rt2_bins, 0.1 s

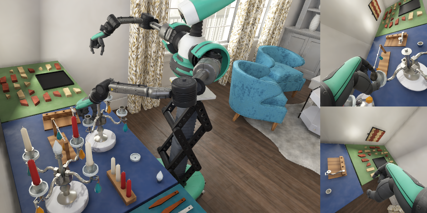R 498 -302 415, 2 5 -100, 83 -56 -1, 24, tips 15 20 124, 15 74 125, 6 44 74, -10 41 66, -22 40 59. L 579 174 263, -2 -4 -100, -86 51 0, 18, tips 16 -24 124, 15 -70 125, 7 -45 63, -10 -43 56, -22 -42 51. Base. Camera 562 1089 891, -29 -80 -52, -95 29 9

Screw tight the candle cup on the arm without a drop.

0 128 128 128 128 128 128 192 128 128 128 128 128 128 128 128 128 128 128 128 128 128 128 129 129 128 130 129 163 206 128 128 128 128 128 128 128 128 131 128 129 130 128 129 130 128 128 128
